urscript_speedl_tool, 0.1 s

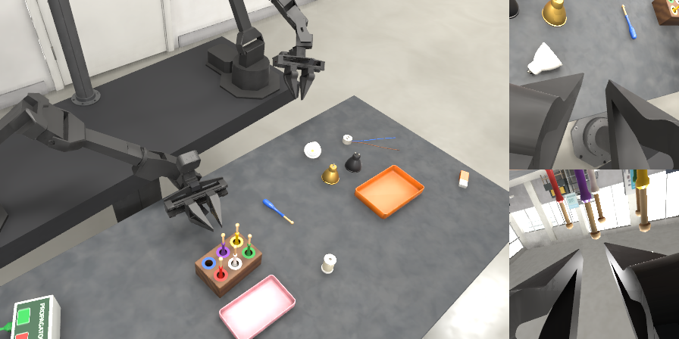R -46 734 546, 52 -7 -85, 85 1 52, 20. L 161 687 968, 1 70 -71, -93 -25 -26, 20. Camera 855, 4 72 70, 100 -6 0

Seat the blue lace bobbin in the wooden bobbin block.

speedl(in_tool([-0.193, -0.077, 0.032, -0.32, 0.98, -0.03]), a=5) # right
rq_move(179) # right
speedl(in_tool([0.095, 0.034, 0.142, -0.39, -0.06, 1.16]), a=5) # left
rq_move(177) # left
